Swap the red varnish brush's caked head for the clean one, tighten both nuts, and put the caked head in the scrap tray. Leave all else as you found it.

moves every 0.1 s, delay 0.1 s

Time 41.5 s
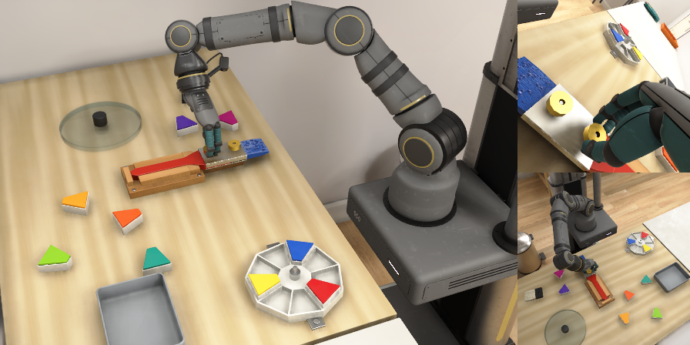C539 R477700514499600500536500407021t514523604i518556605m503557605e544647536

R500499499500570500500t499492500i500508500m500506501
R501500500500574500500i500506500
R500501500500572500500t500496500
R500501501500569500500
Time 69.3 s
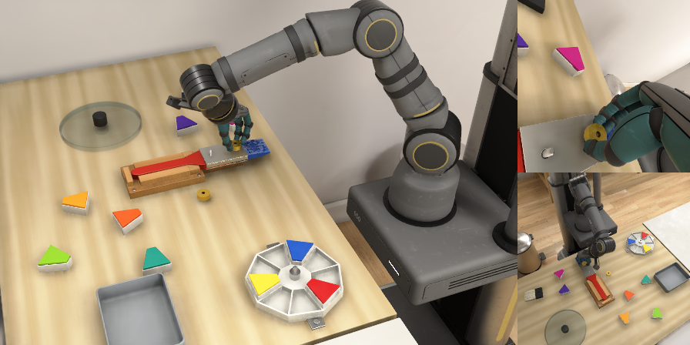C539 R489701518500600500554500584018t512525604i517555605m504556605e551635513

Rt502516495
R500499500500493500500
R500499500500480500500
R500499500500462500500
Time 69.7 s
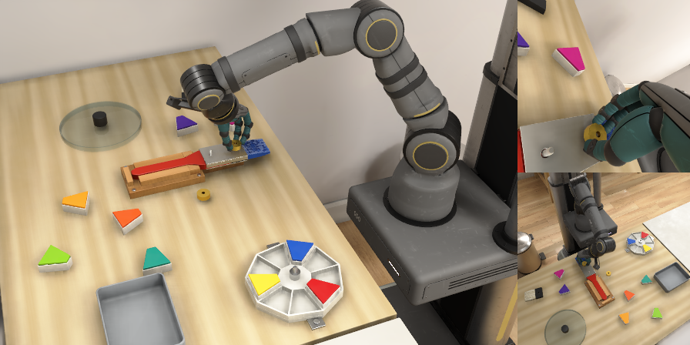C539 R489701518500600500552500586018t513525604i518555605m503556605e551635513

R500499500500446500500
R500499499500434500500
R500499499500428500500t500515495i499490497
R501499499500427500500
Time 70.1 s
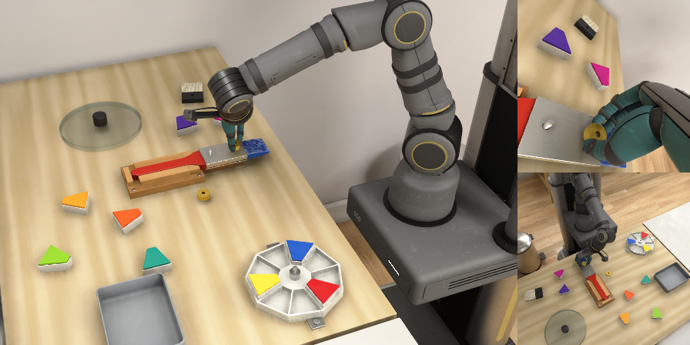C539 R489701518500600500509500600018t513525604i518555605m503556605e561629511

R501499499500430500500
R501500499500434500500
R501500499500440500500
R500500500500445500500
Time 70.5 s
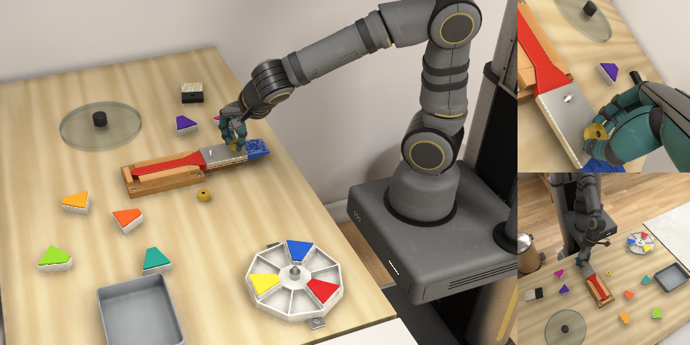C539 R489701518501600500438501579018t513525604i518555605m503556605e580625506

R500499500500449501500
R499499501500452501500
R499499501500453501500t499514496
R500500501500453501500
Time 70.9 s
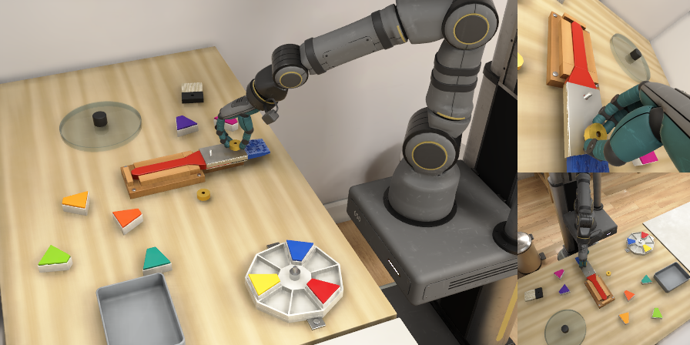C539 R490701517501600500406501533017t513525604i518555605m503556605e588625506

R500500501500452500500
R500500501500451501500
R499499501500450501500
R499499500500447501500
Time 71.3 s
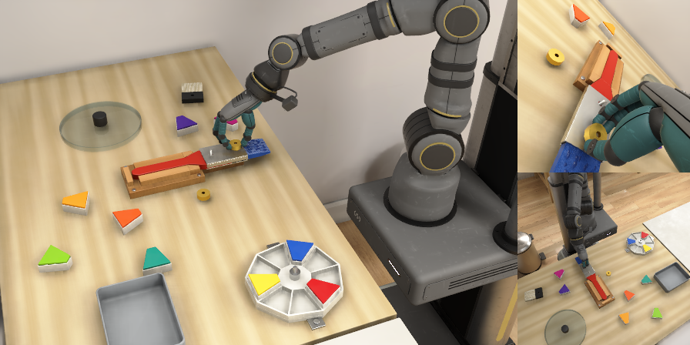C539 R490701518501600500403501478018t512525604i518555605m503556605e586625510

R498499500500442501500
R498499501500436501500
R498499501500431501500
R499500501499427501500
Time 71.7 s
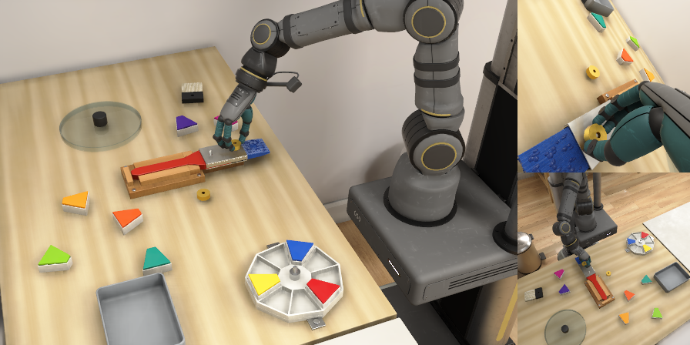C539 R490700518501600501433501426018t512525604i518554605m503556605e575626511

R500500501499426500500
R500500501499429500500
R499500501499437499500
R499500500500452499500t500508498i500495499m500497499
